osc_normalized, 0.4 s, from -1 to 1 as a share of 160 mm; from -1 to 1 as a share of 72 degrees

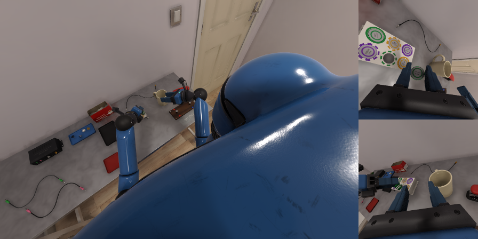R 498 -283 961, 77 49 -40, 41 -87 -28, 51. L 544 -112 919, 57 -44 -69, 3 -83 55, 36. Base. Camera 80 -42 1538, 37 -31 -88, -65 -76 0

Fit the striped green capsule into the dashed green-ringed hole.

[0.075, 0.044, -0.005, -0.202, 0.026, -0.018, -0.09, 0.104, 0.270, -0.087, 0.338, -0.261, -0.082, 0.29, 0.000, 0.000, 0.000]
